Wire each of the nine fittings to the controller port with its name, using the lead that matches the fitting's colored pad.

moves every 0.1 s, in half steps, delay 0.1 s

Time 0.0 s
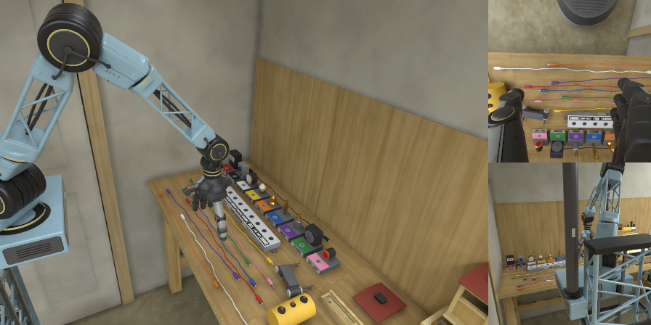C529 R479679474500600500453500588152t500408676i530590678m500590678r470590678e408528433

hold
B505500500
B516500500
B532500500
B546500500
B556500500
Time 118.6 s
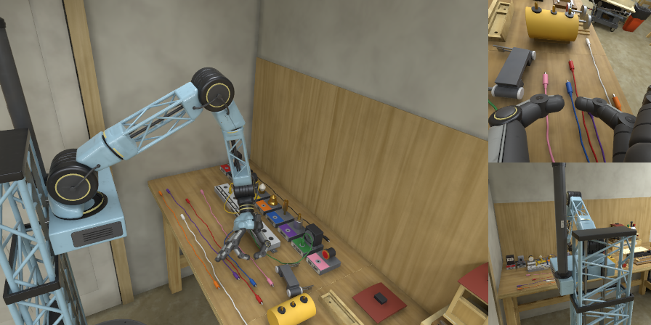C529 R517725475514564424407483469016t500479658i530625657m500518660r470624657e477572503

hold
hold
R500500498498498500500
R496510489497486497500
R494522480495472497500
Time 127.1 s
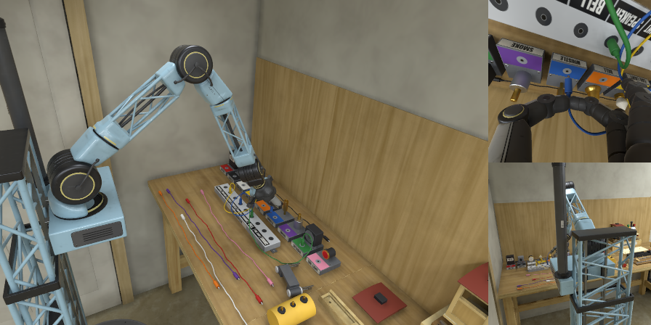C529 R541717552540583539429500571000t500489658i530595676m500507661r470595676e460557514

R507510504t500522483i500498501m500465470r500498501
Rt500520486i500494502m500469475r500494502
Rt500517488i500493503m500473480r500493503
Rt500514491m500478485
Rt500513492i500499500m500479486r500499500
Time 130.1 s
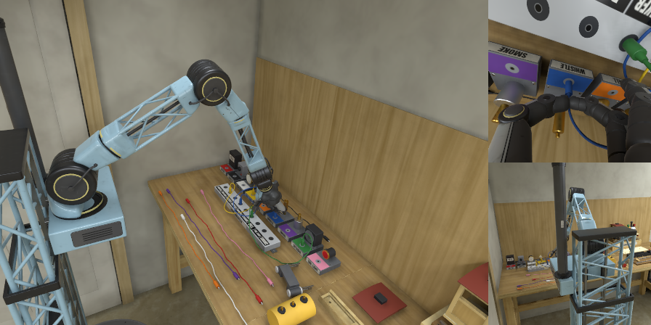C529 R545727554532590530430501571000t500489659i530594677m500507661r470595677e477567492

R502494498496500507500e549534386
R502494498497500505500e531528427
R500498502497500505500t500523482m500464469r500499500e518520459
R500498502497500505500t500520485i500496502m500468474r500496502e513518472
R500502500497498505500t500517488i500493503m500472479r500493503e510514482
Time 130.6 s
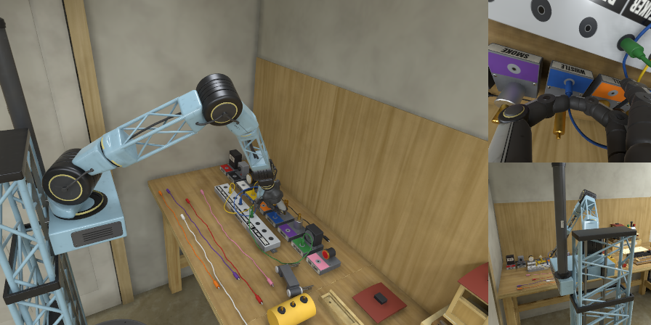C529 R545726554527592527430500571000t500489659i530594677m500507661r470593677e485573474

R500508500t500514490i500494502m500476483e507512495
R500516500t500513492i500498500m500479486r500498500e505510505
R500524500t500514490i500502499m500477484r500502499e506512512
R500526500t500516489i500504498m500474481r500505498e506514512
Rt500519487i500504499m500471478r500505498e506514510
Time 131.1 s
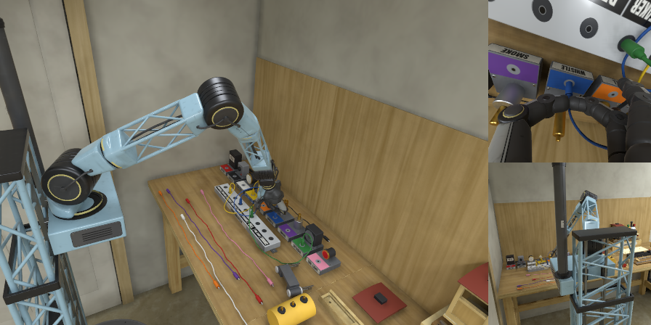C529 R545727554526593527429500571000t500489658i530591678m500507660r470590678e486574474

R500518500t500521486i500503499m500468475
R500506500t500523484m500465472r500502499
R500498500t500525482m500463468
R500494500
R500492500m500462467
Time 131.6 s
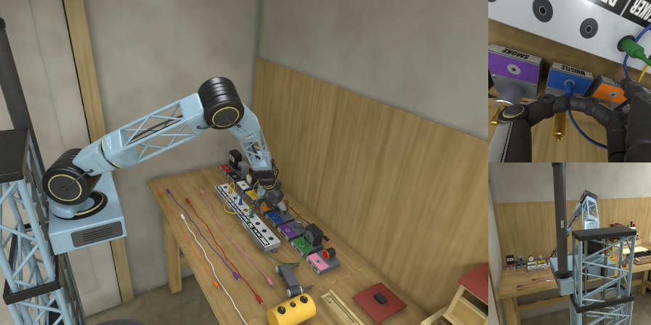C529 R545726554526593526429500571000t500489659i530594677m500507661r470594677e486574473

Rt500523482m500464469
Rt500520485i500496501m500467474r500496502
Rt500518487m500471478
Rt500520485i500499500m500469475r500499500
Rt500522483i500502499m500466471r500502499
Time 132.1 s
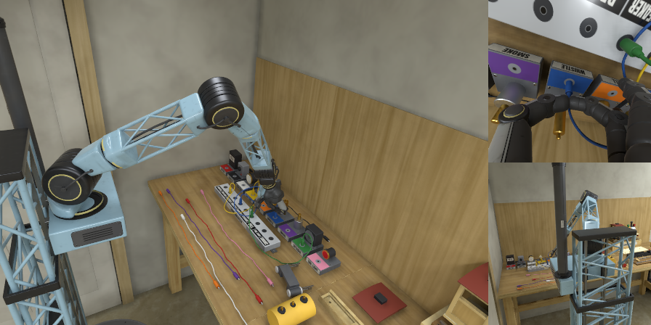C529 R545726554526593526429500571000t500489659i530590678m500507662r470591678e486574473

Rt500524481i500503499m500463467
Rt500525480i500503499m500462465r500503499
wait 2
R500500500
Rt500521483i500506498m500467471r500505497
Rt500507492i500518490m500486487r500517491
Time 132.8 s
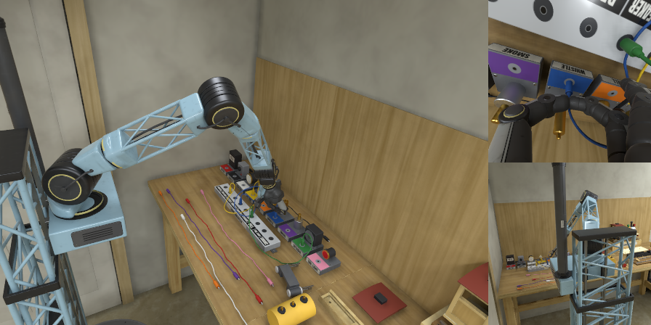C529 R545726554526593526429500571000t500489659i530594677m500507662r470594677e486574473

Rt500494498i500522487m500506497r500522487
Rt500491499i500521486m500512499r500520487
R497496497t500490500i500515489m500513500r500515488
R485494484t500493501i500510492m500509501r500510492e490484498
R474492469t500497500m500503500e482470496
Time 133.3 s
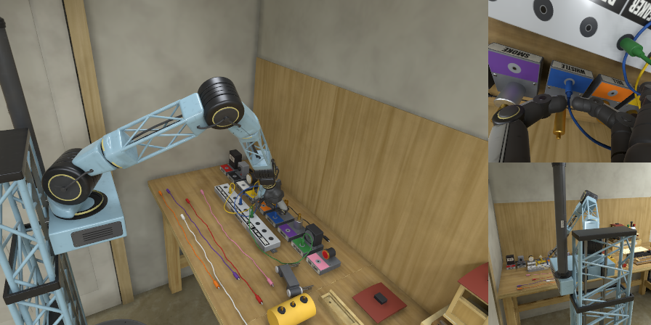C529 R545726554526593527429500571013t500481658i530621660m500517660r470620660e485572473

R466488451e477460491
R464488434m500499500e474454486
R463490420e471450483
R462486413e468450480
R465468418e466448461
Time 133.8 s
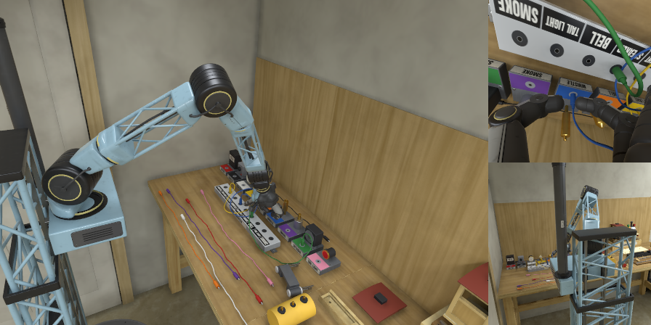C529 R537723539526593527429500571016t500479658i530625657m500518660r470624657e477560471

R467448429e465448437
R474430443
R474422461500502502500
R460430495501506506500
R440446527501512513500
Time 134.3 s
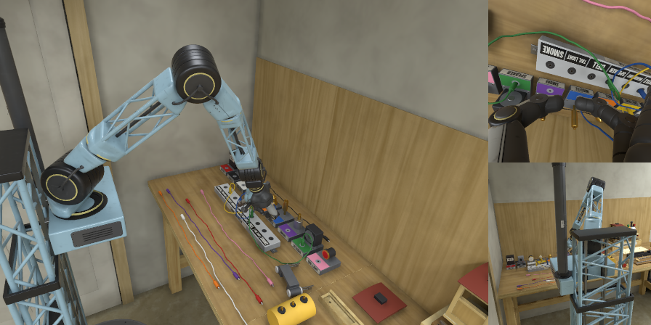C529 R529707524526593526430499572016t500479658i530625657m500518660r470624657e467547454

R428474545504518519500r500501499
R426494545504524526500
R431508540506528528500
R438508537508528528500
R443510536508528528500
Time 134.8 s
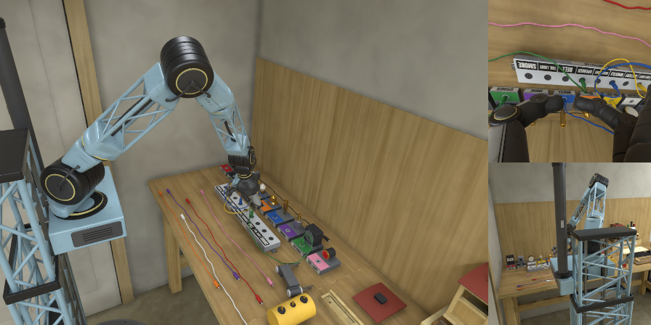C529 R512703534514596526447485583016t500479658i530625657m500518660r470624657e467546454

R446510531508528528500
R450510532506528528500
R450510532506526528500
R452508530508526528500
R453508526508528528500
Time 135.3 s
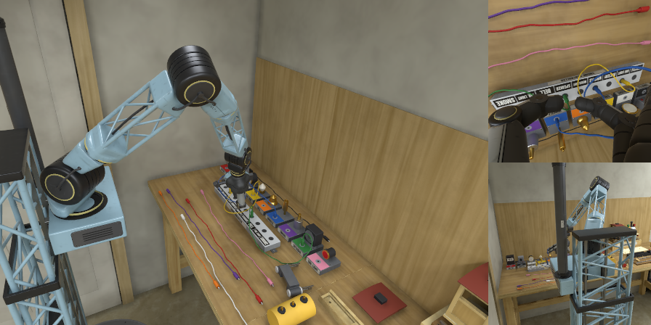C529 R498706543498596530474471592016t500479658i530625657m500518660r470624657e472553451

R455508527508528528500r500502499
R453508528508526528500
R455508527508526528500
R455508525506528528500
R455510525506528526500
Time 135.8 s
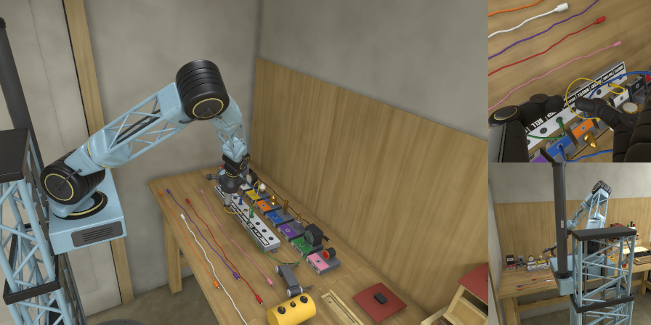C529 R486707549483591538506463593016t500479658i530625657m500518660r470625657e477560447

R453510528508528527500r500500499
R453508526508528528500
R453508526508526528500r500502498
R453510528508526527500
R451510528508528527500
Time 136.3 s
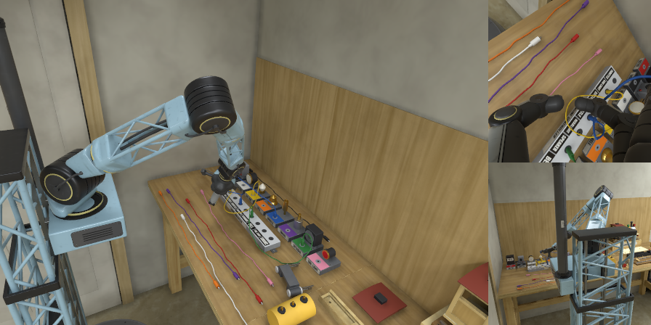C529 R474710557473583548537463585016t500479658i530625657m500518660r470621660e483570443

R449510527506528528500
R448510529506528528500
R445514533508528528500
R441514532508528527500
R437518535508528527500
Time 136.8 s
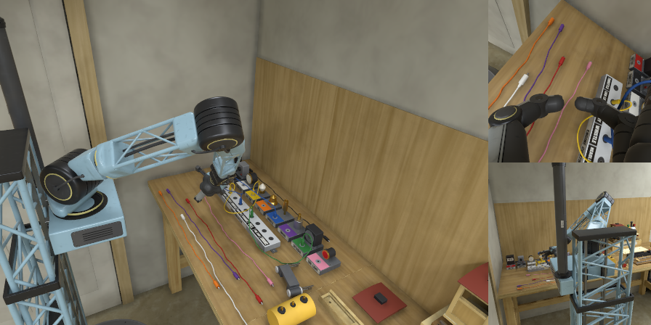C529 R460712565467573560566472570016t500479658i530625657m500518660r470623658e489583440

R432522538506526526500
R431532540505522522500
R439540535505516515500
R455548525504508509500i500498501
R475548513i500496503
